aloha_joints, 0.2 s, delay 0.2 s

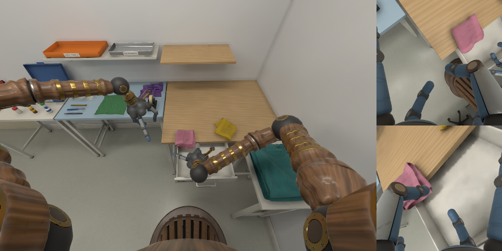R joints 28 68 -136 124 5 -93 -58, 517 -56 829, 68 -3 -73, -73 3 -69, 66, tips 0 -43 179, 146 0 157, 0 43 179, -146 0 157. L joints 55 94 -111 106 -84 56 -32, 662 244 989, 5 -26 -97, 20 -94 26, 44, tips 0 32 179, 146 0 158, 0 -32 179, -146 0 157. Torso joints 422. Base. Head 0 52. Camera 112 2 1659, 61 0 -79, 0 -100 0
[0.965, 1.636, -1.932, 1.854, -1.463, 0.975, -0.551, 0.22, 0.000, 0.032, 0.179, 0.146, 0.000, 0.158, 0.000, -0.032, 0.179, -0.146, 0.000, 0.157, 0.495, 1.178, -2.368, 2.169, 0.089, -1.622, -1.009, 0.34, 0.000, -0.043, 0.179, 0.146, 0.000, 0.157, 0.000, 0.043, 0.179, -0.146, 0.000, 0.157, 0.422, 0.000, 0.000, 0.000, -0.001, 0.909]

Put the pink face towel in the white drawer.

[0.965, 1.636, -1.932, 1.854, -1.462, 0.975, -0.551, 0.22, 0.000, 0.032, 0.179, 0.147, 0.000, 0.157, 0.000, -0.032, 0.179, -0.145, 0.000, 0.158, 0.379, 1.113, -2.330, 2.038, 0.021, -1.661, -0.995, 0.36, 0.000, -0.045, 0.179, 0.146, 0.000, 0.157, 0.000, 0.045, 0.179, -0.146, 0.000, 0.158, 0.422, 0.000, 0.000, 0.000, 0.000, 0.909]
